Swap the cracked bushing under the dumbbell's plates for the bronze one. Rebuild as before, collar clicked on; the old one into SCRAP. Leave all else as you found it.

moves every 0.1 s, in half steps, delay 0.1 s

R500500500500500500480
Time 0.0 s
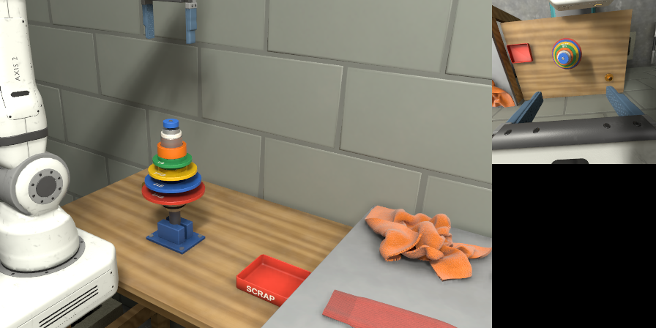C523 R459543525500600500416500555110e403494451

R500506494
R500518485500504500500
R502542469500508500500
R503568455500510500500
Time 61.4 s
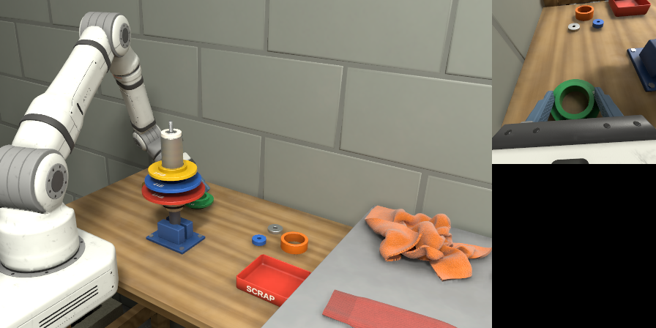C523 R471656559568562459449500414074e421541534

hold
R500498500
hold
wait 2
R499484498
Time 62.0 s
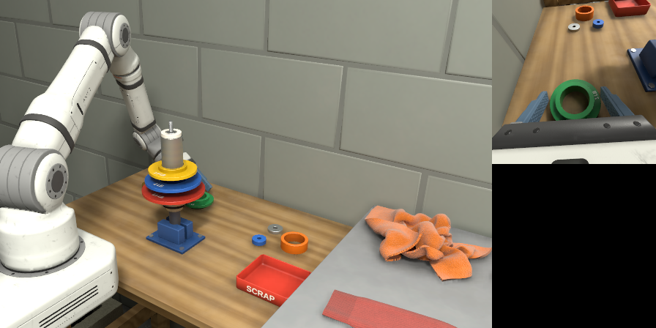C523 R471656559568562459449500414090e421541534

R499466498
R496434495500504500500
R491412489500506500500
R480396478501510502500
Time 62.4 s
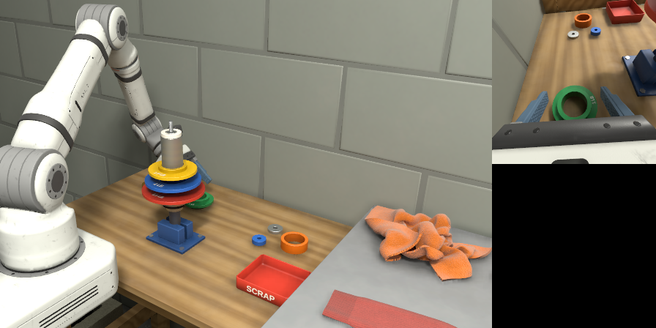C523 R470647558567562458447500415090e420536531

R469398463501510502500
R460404452500512500500
R455410443499512498500
R452418436500512500500
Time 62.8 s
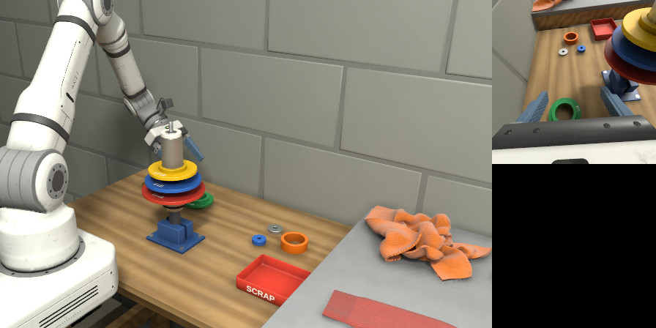C523 R464628551564562454442500419090e416522519

R447424431498510501500
R444430424498512501500
R445434421497512499500
R455444419499510498500
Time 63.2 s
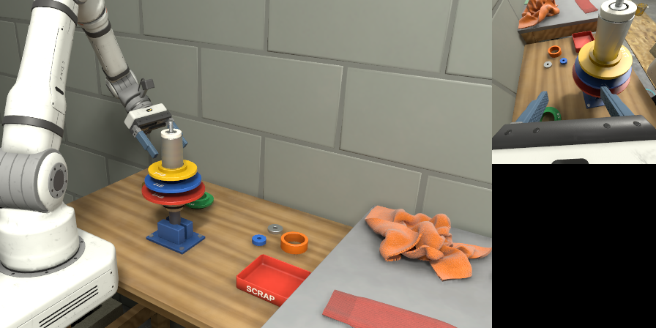C523 R453612537560562450436500423090e411510504

R468458422499510498500
R492480434498508501500
R517500447
R539518449498502501500
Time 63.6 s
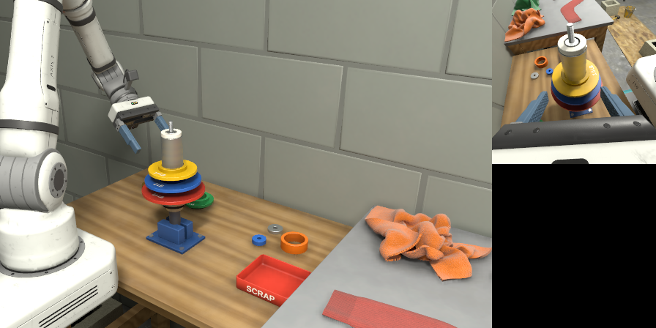C523 R449605522557562446432500427090e408502490

R551526446
R547526452
R537520465
R522512480
